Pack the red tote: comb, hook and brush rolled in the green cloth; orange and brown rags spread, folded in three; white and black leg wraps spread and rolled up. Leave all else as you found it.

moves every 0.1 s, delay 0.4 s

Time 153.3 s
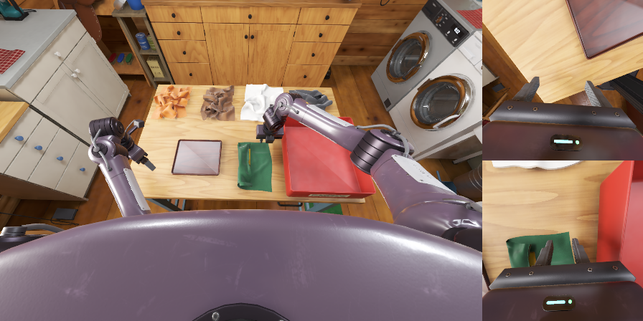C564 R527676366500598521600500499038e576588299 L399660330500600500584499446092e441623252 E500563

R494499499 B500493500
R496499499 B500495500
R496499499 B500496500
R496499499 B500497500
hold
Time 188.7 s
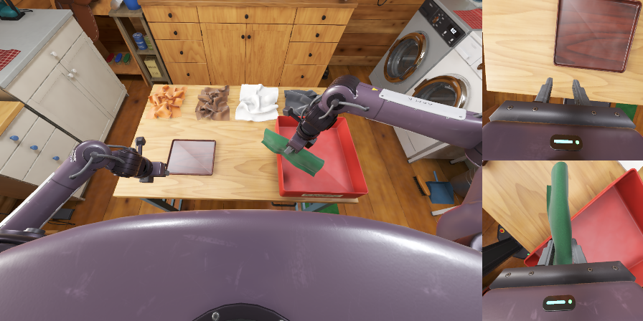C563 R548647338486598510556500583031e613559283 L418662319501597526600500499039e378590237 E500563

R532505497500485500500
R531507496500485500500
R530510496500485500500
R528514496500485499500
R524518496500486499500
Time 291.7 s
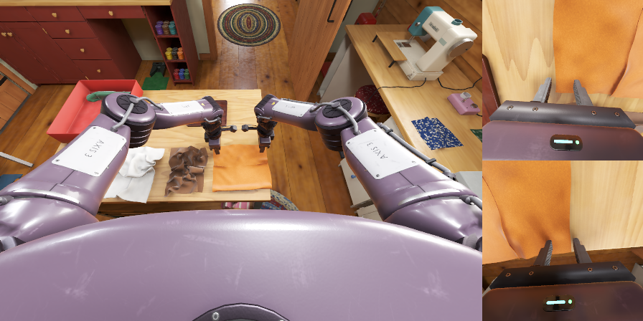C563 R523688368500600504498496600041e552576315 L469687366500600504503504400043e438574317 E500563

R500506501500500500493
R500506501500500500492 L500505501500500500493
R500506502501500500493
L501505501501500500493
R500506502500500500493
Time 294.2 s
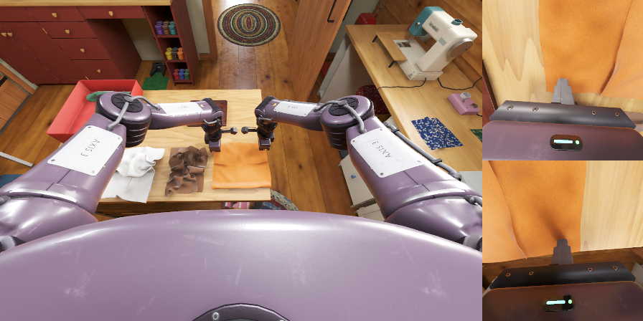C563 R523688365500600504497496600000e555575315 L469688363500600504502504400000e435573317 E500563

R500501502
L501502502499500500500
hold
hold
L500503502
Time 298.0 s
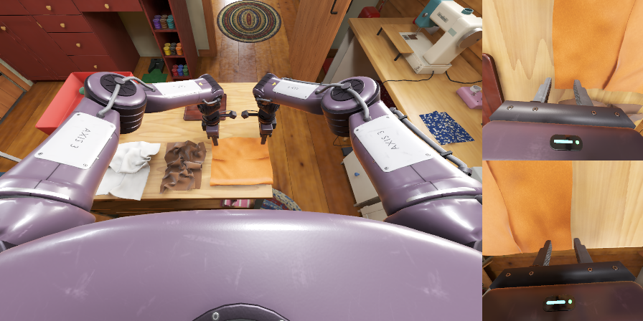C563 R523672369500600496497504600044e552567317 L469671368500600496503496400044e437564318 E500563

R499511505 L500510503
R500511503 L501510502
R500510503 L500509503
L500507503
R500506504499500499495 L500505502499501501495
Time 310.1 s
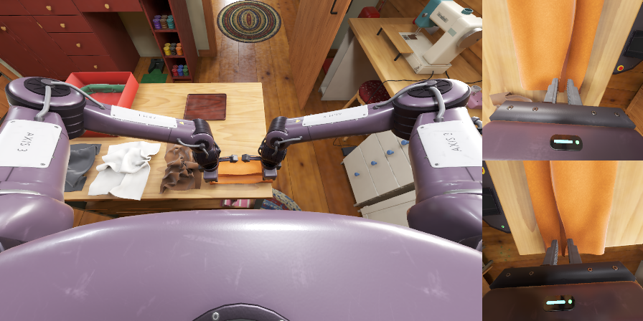C563 R523673324500600507497493600018e584563312 L470673322499600507503507400017e411561313 E500563

R502495493 L498495492
R503489496500500500504e507488499 L497489495500500500508
R503487498 L497487497
R504487497500500500504 L497487497500500500512
R504487497 L497487497
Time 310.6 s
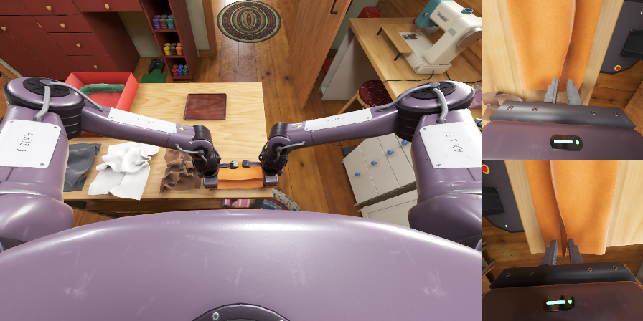C563 R523672317500600506497494600022e585563311 L470673316499600507503507400017e409561313 E500563

R504488498 L497488498
R502493500 L498493499
hold
hold
R500502501
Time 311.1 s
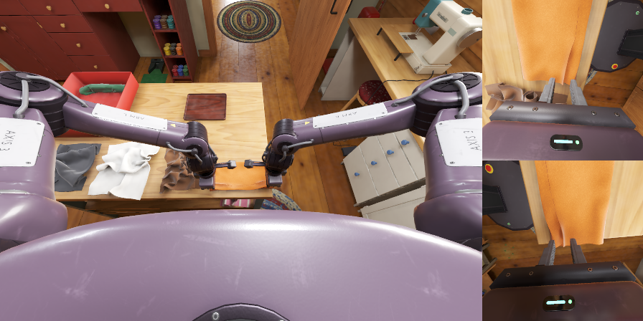C563 R525664315500600507498493600030e589558310 L468665314500600507502507400029e405557311 E500563

hold
R500502501500501500500 L500502501499499500500
R500502502500503500500 L500502502499497500500
R499502502499504500500 L500502502500495500500
R499502503499506501500 L500502502500494499500
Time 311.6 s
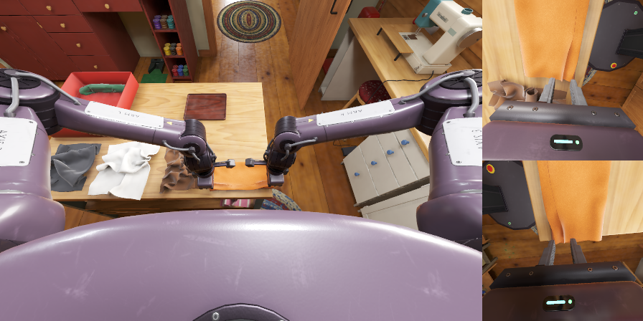C563 R526663315500600507497493600030e589557310 L468663314500600507503507400029e405556311 E500563

R499502503500508501500 L500502503500493499500
R499502503500509501503 L500503503500491499503
R498502503499510501500 L500503503499489499500e498499499
R498502504499512501500 L500503504499488499500
R498502504499513501500 L500503505499487499500
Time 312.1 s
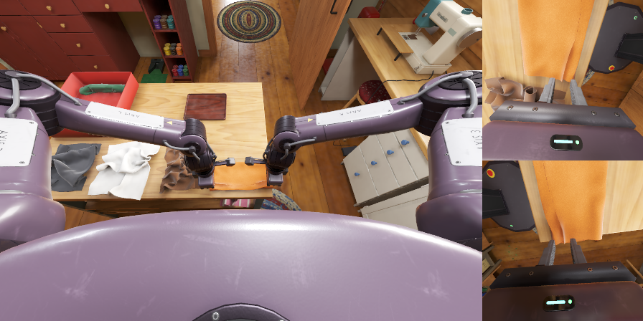C563 R526663316500600506506494600030e589558310 L468663314500600507511507401029e404557311 E500563

R499502504499514501500 L500503504499486499504
R499502504499514501500 L500503504500486499500
R498503504499514501500 L500503504500486499500
R498503504500514501500e503500499 L501503505499486498500
R498502505500514501503e502500499 L500503505499486498500
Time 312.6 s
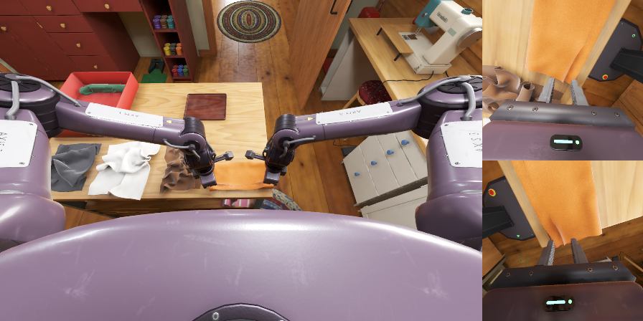C563 R525663317499600505527495596033e590560309 L468664315500600505533505406033e404559310 E500563

R498502505499514501500e502500499 L500503504499487499500
R498502504499514502504 L501503504500487499503
R498502504499513502500 L501503505500486499500
R499502504499513501500 L500503504499486499504
R498502505499514501500 L500503504499486498500
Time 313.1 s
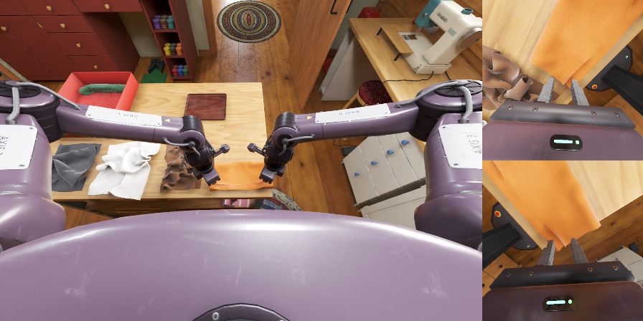C563 R524663319498600504555497584033e590561309 L468665317502600505559503419033e403561309 E500563

R498502505500514501500 L500502505499486498505e495499497
R498502504499514501500 L500503505499486499500
R498502504499514501503 L500503504500486499500
R499503504499514501500 L500503504500486499500
R498502504500514501504 L500503504499486499500
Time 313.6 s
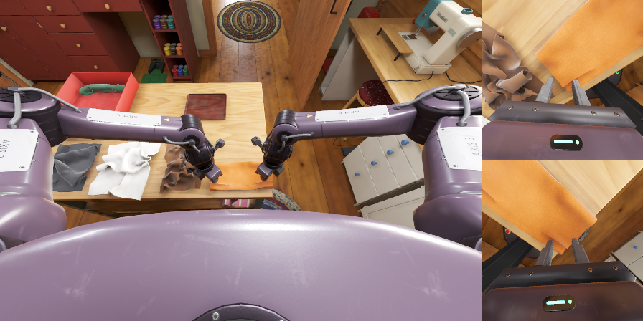C563 R523664321497600504575500566037e590563308 L468665319503600504579500438038e401562308 E500563

R498502505500514502500 L500503505499486498500
R498502505499514502500 L500503505500486498503
R499502505499514501500e502499499 L501503504499487499500
R498502504499514501500 L501503504499487499504
R498502504499513501500 L500503505500487499500
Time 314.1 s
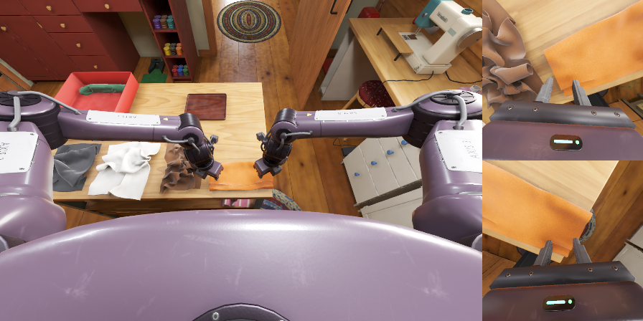C563 R522664322495600504589502546041e591566308 L468666321504600504591498459038e400564307 E500563

R499502504499512501503 L499503504500487499505
R499502504500511501500 L500502504499488499500e496498498
R499503504500510501500 L500502504499490499500
R499502503499508501500 L501502503500493499500
R499502503499506501500 L500503502500494499500
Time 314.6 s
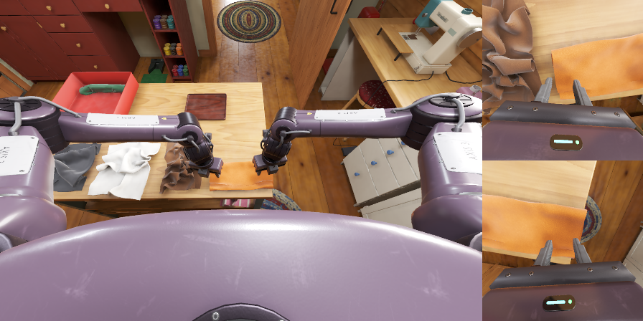C563 R521664324494600504598505519041e590567307 L468667322506600505599495486043e400567306 E500563

R499502502500505500500 L500502502500495500500
R500502502500503500500 L500502502500496500500
R500502502500501500500 L501502502
hold
hold
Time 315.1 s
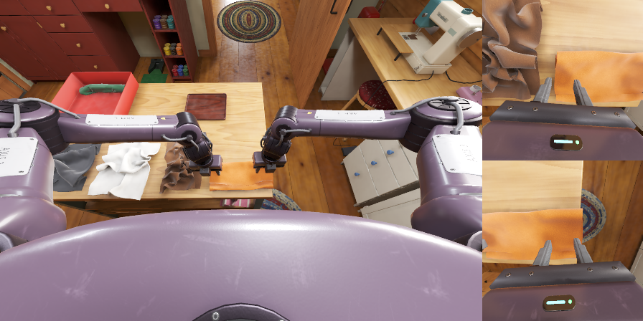C563 R520664325493600504600507505044e591568307 L468667323507600505600493500043e399567306 E500563

hold
hold
hold
L500501501
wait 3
L500505503
L500508504499500500503
L500509504
L500509504
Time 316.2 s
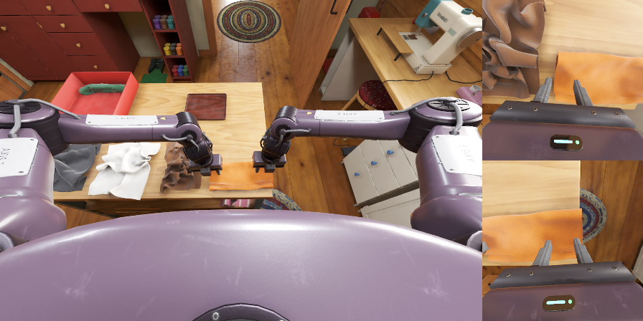C563 R520664325493600505600507503044e591568307 L468667323507600506600493502043e399567306 E500563

L500510502
L500510501
L500509502
L501509502
L501509501
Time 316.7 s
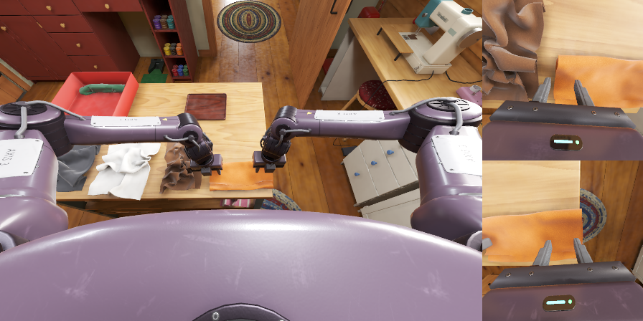C563 R520664325493600505600507503044e591568307 L468671325507600505600493503046e400569306 E500563

R500502501 L500509501
hold
L500503501500500500494
L499503501
L498502501500500500493
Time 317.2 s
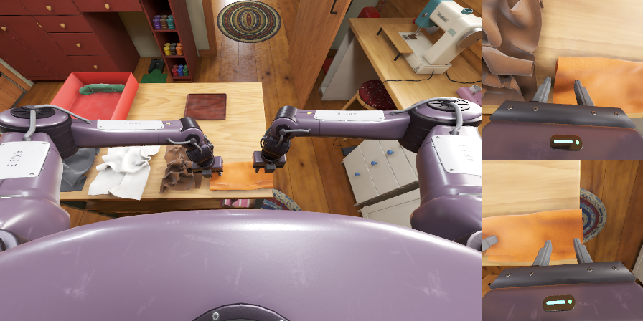C563 R520664325493600505600507503044e591568307 L468675325506600505600493503046e401571306 E500563

L498502501500500499493
hold
L498502501500500500493
L497502501
L497503501500500500493
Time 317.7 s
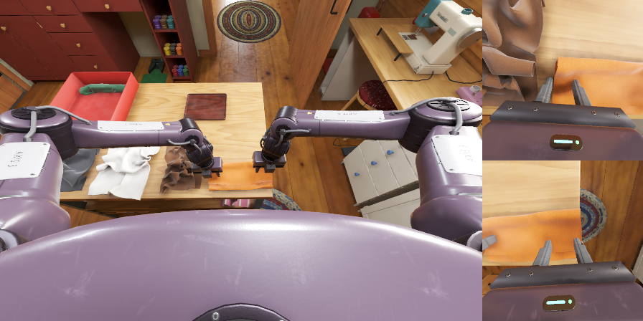C563 R520664325493600505600507503044e591568307 L467675325507600505600493503035e401571305 E500563

L497503502
L498503501500500500494
L497503501
L497503501499500501493
L497503501
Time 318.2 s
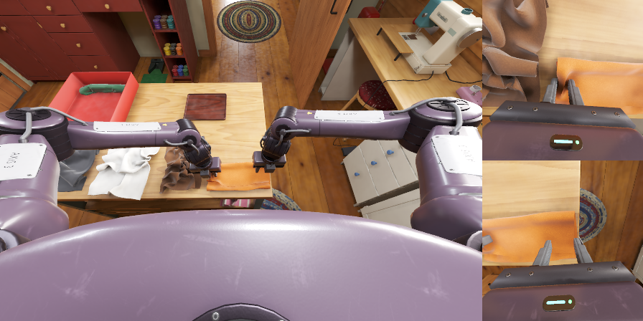C563 R520664325493600505600507503044e591568307 L466675325507600505600493502021e399571305 E500563

L498504501500500500496
L497504501
L496505501500500500497
L496505500
L497505500499500501497
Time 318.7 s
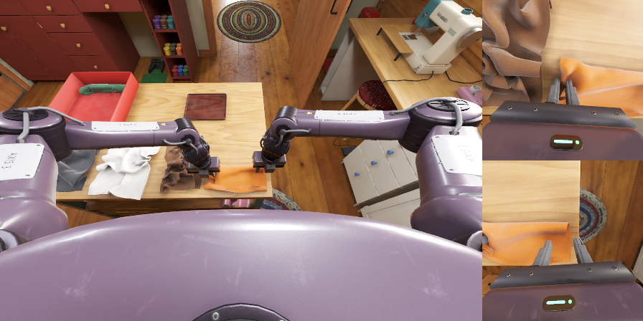C563 R520664325493600505600507503044e590568307 L465674325507600505600493502008e398570304 E500563

hold
hold
L498505501500500501504
hold
hold
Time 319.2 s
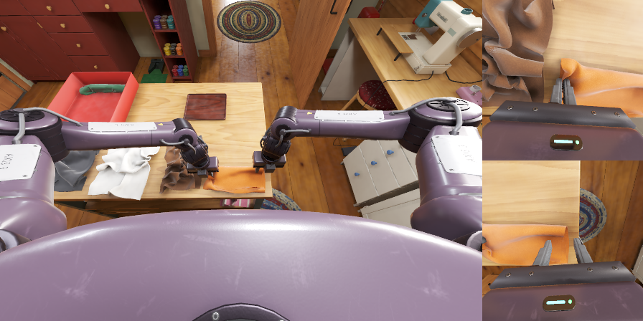C563 R520664325493600505600507503044e590568307 L464674325507600505600492503003e398570304 E500563

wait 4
L498501501e496495499
L498497501e495492499
L500495501
L500493501500500500515
L499495501
L499499501500500500533
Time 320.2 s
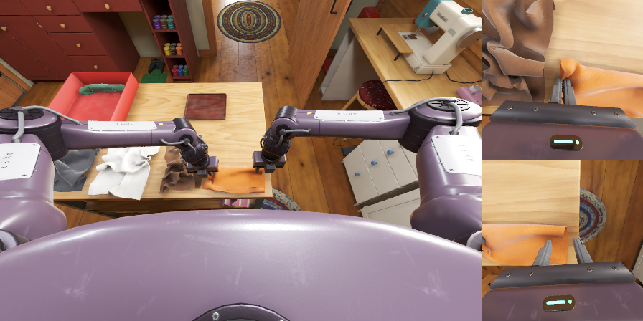C563 R520664325493600505600507503044e591568307 L464673325507600505600493503003e398569304 E500563

L499501501
L498501501
hold
L500501501500500500505
L500497502
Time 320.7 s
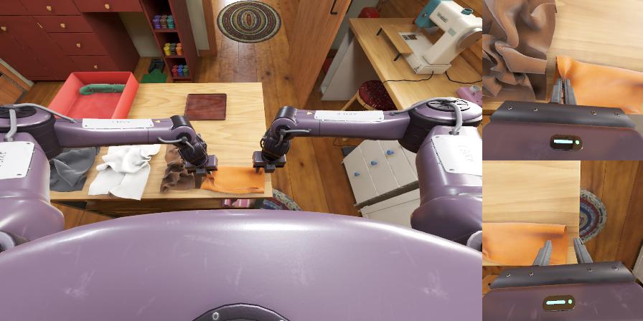C563 R520664325493600505600507503044e591568307 L463671325507600505600493503017e397568304 E500563

L499492502
L498490501
L498490501499500500503
L499490502
L499491502
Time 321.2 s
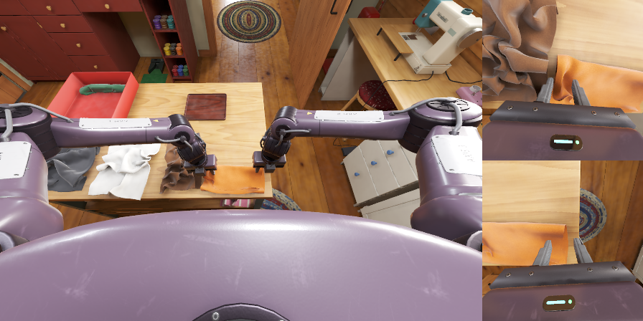C563 R520664325493600505600507503044e591568307 L463668325507600506600493503037e396567303 E500563

L499495501
hold
hold
L501502502
hold
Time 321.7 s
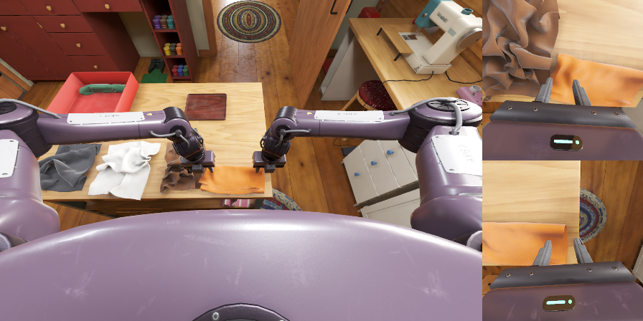C563 R520664325493600505600507503044e591568307 L462663325507600505600493503040e394564302 E500563

R500502501500499500500 L501502501500502500500
R499502500500498500500 L501502500500503500500
R499502499500496500500 L501502500500504501500
R498502499500494499503 L501502500500506501503
R498502499500492499500 L502503499501508501500
R498502499500491499500 L502503498501509501500
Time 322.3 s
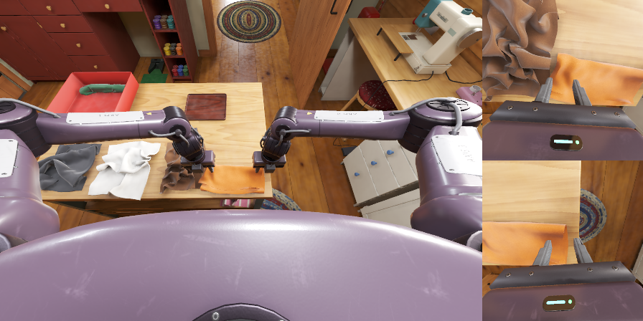C563 R520664325493600505600507505044e591568307 L462663324507600505600493500040e394564302 E500563

R497502498500490499500 L503503497500511501500
R497502497500489499500 L503503497500512501500e501494502
R497503497501488499500 L503503497500513501500
R496503497501487499500e498494503 L503503497500514501503
R496503496500486499503 L503503497501515502500
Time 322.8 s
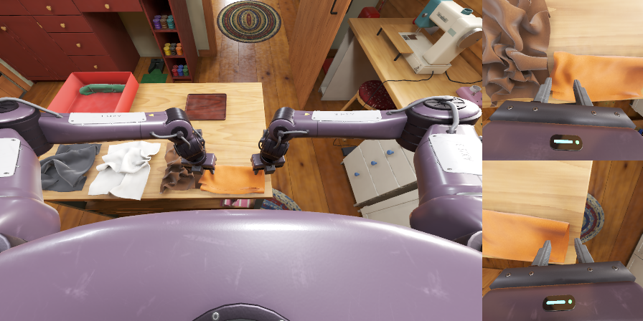C563 R519665323494600504597505522047e589568308 L463663323506600505598495482043e395564303 E500563

R496502496500486499504 L503503497501514502500
R497502496501487499500 L503503496500514501500
R497503497501487499505 L503503496500514501503
R496503497500486499500 L504503497500514502500
R496502497500486498500 L504503497500515502500
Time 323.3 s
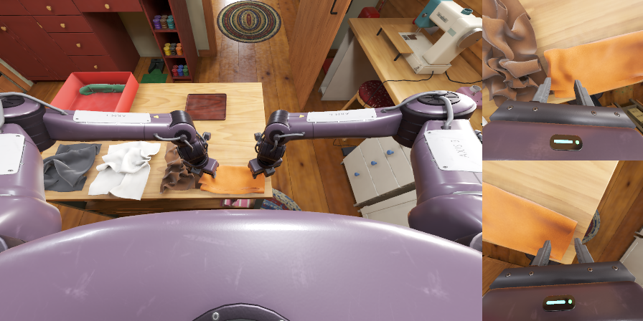C563 R517665321495600504590503544047e586567310 L465664321505600505591498459046e398562305 E500563

R496502497501487498500 L503503497501514501500
R496503496501487499500 L503503497501514501503
R496503495500487499500 L503503497500514502500
R497503496500487499504e495495504 L504503497500514502500e504496503
R497503497501486499500 L504503497501514501500e504495503
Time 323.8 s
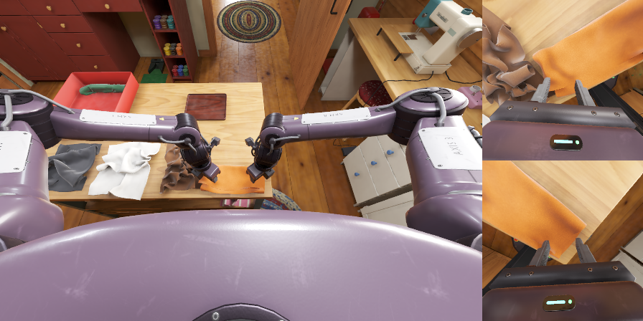C563 R515665318497600504575500566052e583566311 L466665318503600505576500435049e399562307 E500563

R497502497501486499505 L503503497501514501504
R496502497500487499500 L503503497500515501500
R496503496500487498500 L503503497500515502500
R496503496501487498500 L503503497500514502500
R497502497501487499500 L503503497500514501503
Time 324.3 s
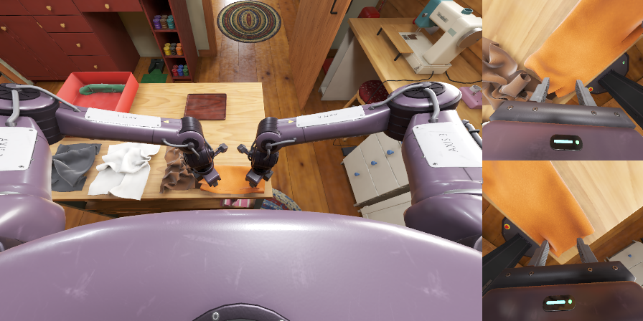C563 R513666315497600505556497583057e580564313 L468665316502600505556503417056e402561309 E500563

R497502497500486499500 L504503497501514501500
R496503496500486499504 L504503497501514501500
R496503497501487499500 L503503497500513501500
R497502497501488499500 L503502497500513502500
R497502498500490499500 L503502497500512502500e506496504
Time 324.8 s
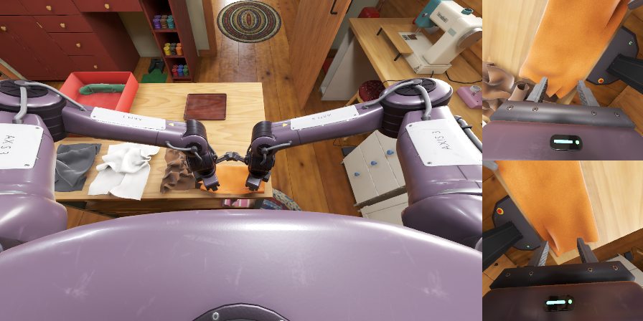C563 R511666313499600505532495595057e577564314 L470666313501600506531505405059e405561311 E500563

R497502498500491499505 L502503498500510501503
R498502499500492499500e493494503 L502503499500508500500
R499502499500494499500 L502502499501506500500
R499502499500496500500 L501502500501505501500
R499503500500497500500 L501503500500503501500
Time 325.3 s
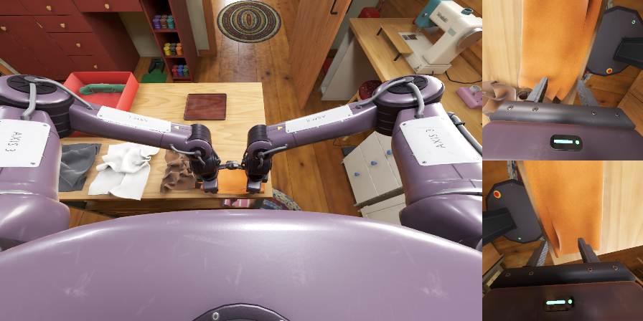C563 R508667310500600506509494599062e573563316 L471667311500600506506506400059e408560312 E500563

R500506501 L501506501
R500510501 L501510501
R500511501 L500511501
R500511501 L500511501500501500500
R500511501 L500511501
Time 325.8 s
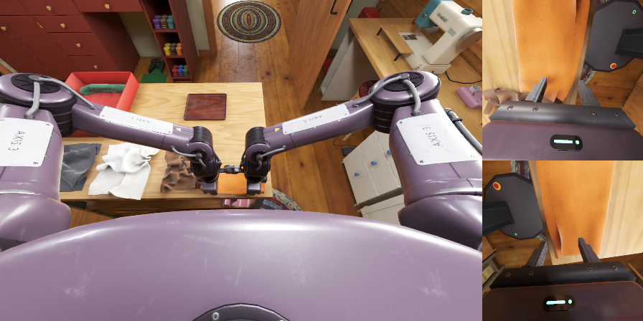C563 R508668310500600507503493600062e572563316 L471668311500600507500507400062e409560313 E500563

R501511501 L500511501
R500511501 L500511501
R500511501 L500510501e503501501
R500507501 L501507501e501500501
R500503501500499500494 L501503502500500500494e499499500
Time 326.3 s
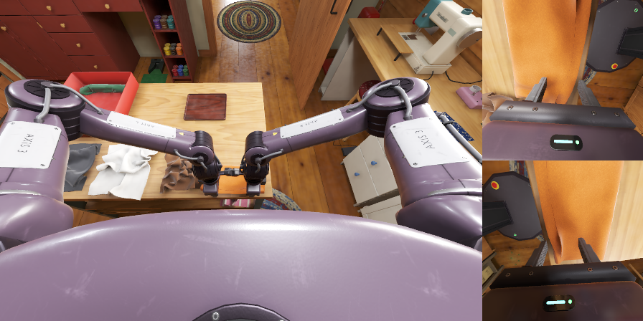C563 R508673310500600506503494600062e571566316 L471673310500600507499507400062e410563313 E500563

R500502502
R500502503500500500493 L501503503500500500493
R500502504 L501503504
R500502505 L500503506501499500493
R500502504500500500493 L500503506501499500493
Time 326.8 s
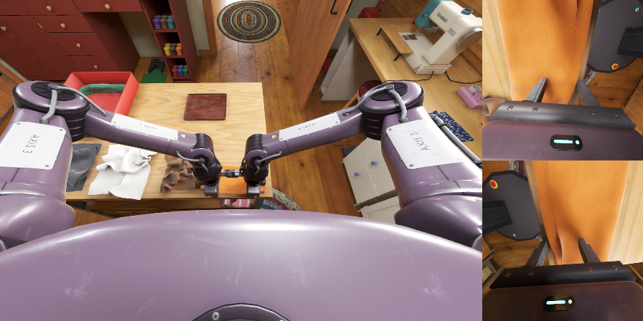C563 R508675310500600507502493600062e570567316 L471675311500600507499507400062e411564313 E500563

R500502504 L500503505500500500493
R500502504500500500493 L500503506
R500502504 L500502505501499500493
R500502504500500500493 L500502505
L500502503500500500493
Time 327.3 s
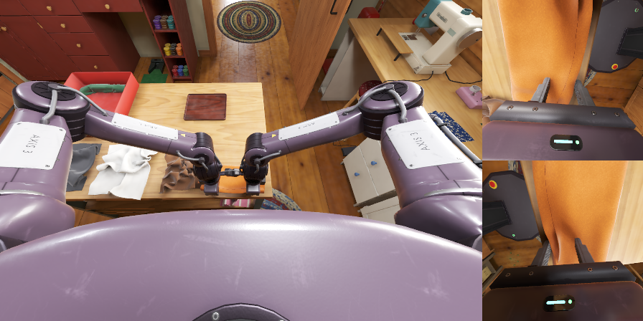C563 R508675311500600507503493600048e570567316 L471675312500600506499506400045e411564313 E500563

R500502503500500500493 L500502504
R500502503 L500502503500500500493
R500502504500500500493 L500502504
R500502504 L500503504500500500493
R500502504500500500493
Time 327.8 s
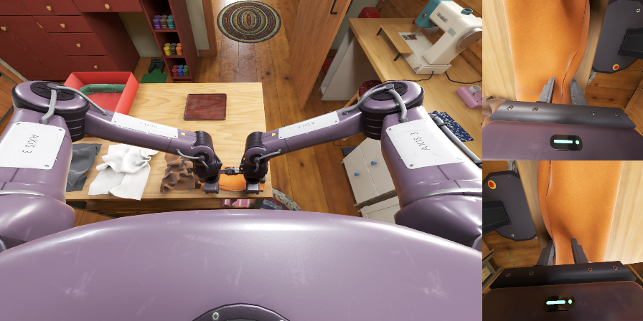C563 R508675313500600507503493600027e570567316 L471675313500600506499506400031e411564313 E500563

L500503503500500501493
R501502503499500500495 L500503504
R501502504 L500503505500500500495
R501503505500500500497
R500503505 L499503504
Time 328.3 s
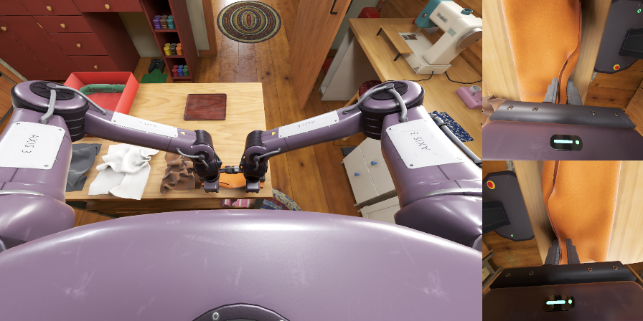C563 R508675314500600507503493600014e570567316 L471675314500600507499507400014e411564313 E500563

R501504504500500500497 L500503504
L500503503500500500495
L500503502499500500504
R501506502
R501506502500500499497
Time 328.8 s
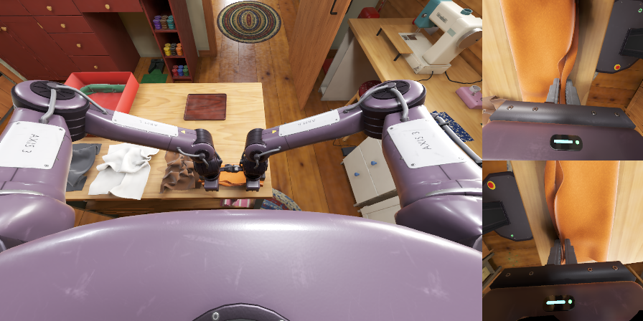C563 R508674315499600507503493600006e571566316 L471675316500600507499507400013e411564314 E500563

R502505502500500499504
R502506502
R502506501499500500504
hold
hold
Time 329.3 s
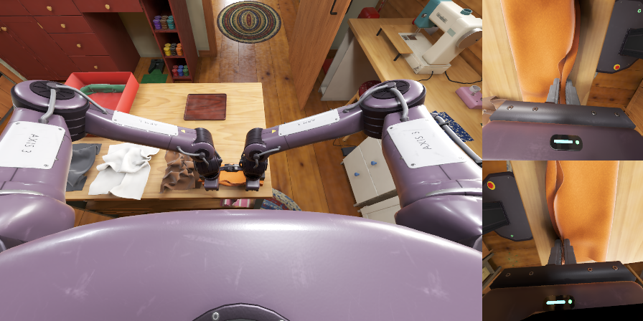C563 R508674315500600507503493600006e570566316 L471675316500600506499506400012e411563314 E500563

R502506502
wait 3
R502503503501500499500 L500500503501500501500
R503500504502500499500 L501497504502500501500
R503496506503500500500 L501493505503500500504
R503492507504500500504 L502489506504500500500
R503487507504500500504 L503486507505499500500
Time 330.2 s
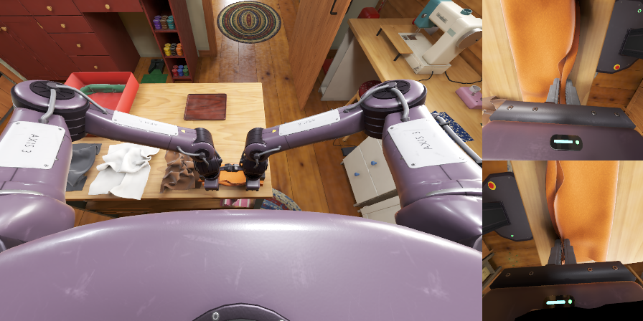C563 R508674315499600507502493600005e571566316 L471675316500600507499507400012e411563314 E500563

R503483509505500500500e503484502 L502483509506499500500
R503481511506499500500 L502481510506500500500
R502481512507499499500 L502481511506500500500e499485501
R502481513507500499500 L502481512506499501500
R502482513506500500500 L502481513506499501500
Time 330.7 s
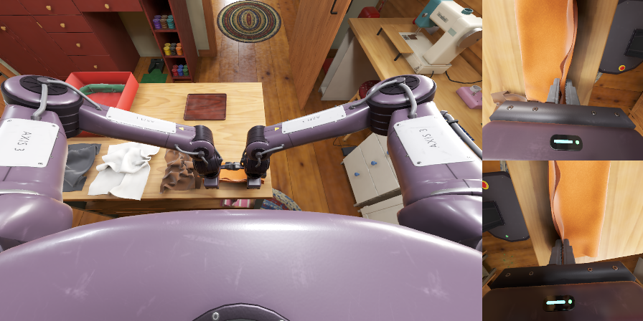C563 R509668318499599514503486599003e573561316 L472668318500599514500514401011e410559313 E500563

R502482514506499500500 L502482513506500500500
R502482515507499500500 L502482514507500500500
R502482515507500500500 L502482514507499500500
R502482515506500500500 L501482514506499500500
R501482516507499500500 L501482515506500501500
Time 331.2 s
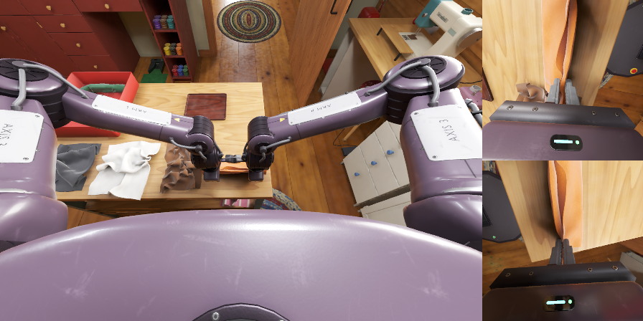C563 R510656324500597526501474597003e575554316 L473656324499597526500526403011e409553313 E500563

R501482516507499500500 L502483516507500501500e505485502
R502483516506500500500 L502483516507499500500
R502484517506500500500 L501483516506499500500
R501484517507499499500 L500484517506500500500
R500483518507499500500 L501484518507500500500
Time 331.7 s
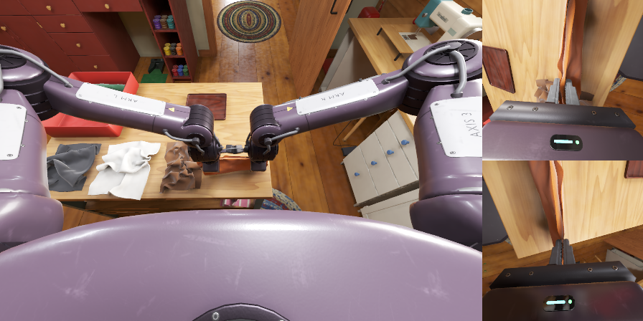C563 R511645332499592539500461592003e577548316 L474645331499592538501538408011e410547314 E500563

R500484518506499500500 L501485517507499500500
R501486516506500500500 L501485516506499500500
R501488515506500500500e500488498 L501488514505500501500
R501491513504500500500e499488498 L500491512504500501500e502489499
R501493510503500500500 L500493510503500500500
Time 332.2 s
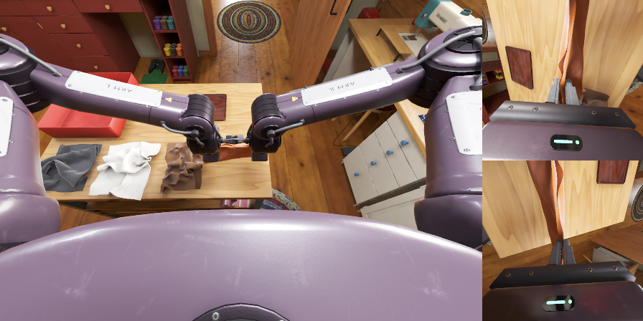C563 R511636341499587550499450587003e579543315 L475636340499587550502550413011e409543313 E500563

R500495508 L500496508502500500500
R500499505501500500500 L500499505
hold
hold
hold
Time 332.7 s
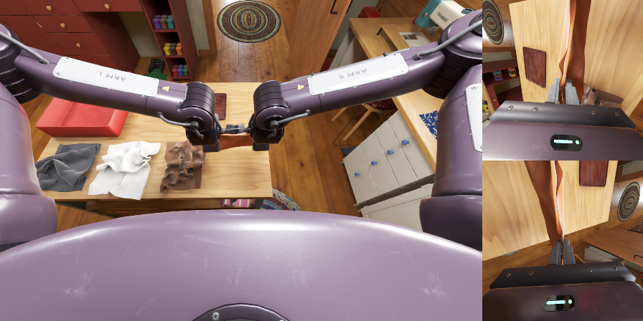C563 R512628347498582557499443582003e579539314 L475628346499582557502557418011e410539313 E500563

R500502501
hold
hold
hold
hold
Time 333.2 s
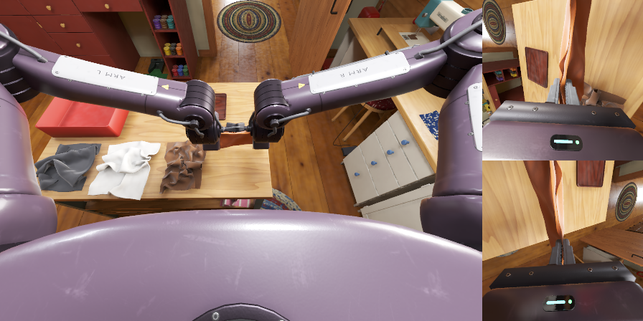C563 R512628347499582557499443582003e579539314 L475628346499582557502557418011e410539313 E500563

hold
hold
B500502500
B500506500
B500512500
